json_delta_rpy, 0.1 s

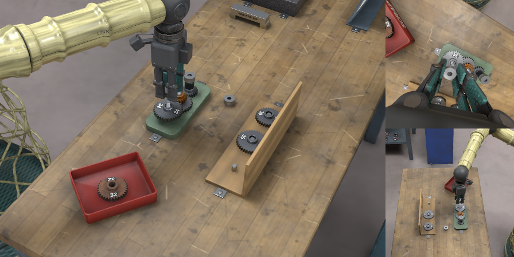R 746 74 125, 1 -1 -100, -16 99 -1, 25. Base. Camera 1270 -795 1042, -33 61 -72, 87 49 2

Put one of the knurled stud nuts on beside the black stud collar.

{"arm": {"position": {"x": -1.6, "y": 1.4, "z": -5.4}, "rotation": {"roll": -0.1, "pitch": 0.2, "yaw": 1.8}, "grip": 0.00}}
